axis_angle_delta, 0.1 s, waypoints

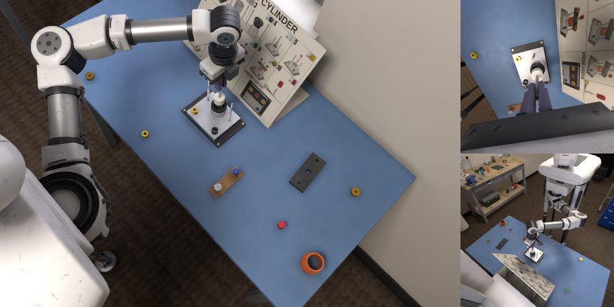R 721 84 174, 1 -1 -100, 100 -1 1, 7. Base. Camera 304 -289 1021, 32 23 -92, 72 -69 8

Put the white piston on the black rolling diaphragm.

position: 0.0 0.0 -0.3; rotation: 0.40 -0.11 0.91 0.6; gripper: 0.0
base: 0.0 0.0 0.0
